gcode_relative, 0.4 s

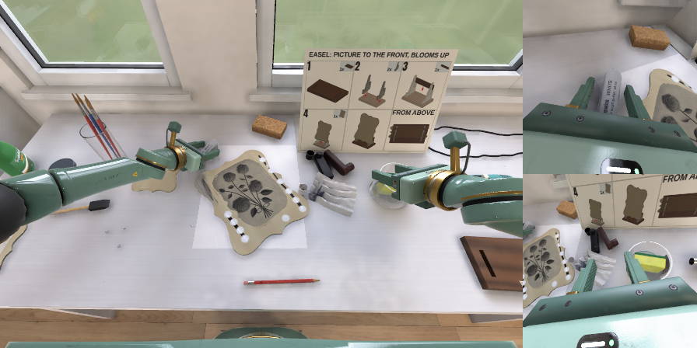R 463 -292 153, 74 21 -64, 26 -96 -1, 50. L 653 168 24, 70 -50 -51, -58 -82 0, 54. Base. Head 0 54. Camera 147 0 583, 59 0 -81, 0 -100 0

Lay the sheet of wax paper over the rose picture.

T1 G91 G1 X5.2 Y8.3 Z-2.7 A0.7 B2.0 C-2.7 S50.4
T2 G91 G1 X0.0 Y0.0 Z0.0 A0.0 B0.0 C0.0 S53.6
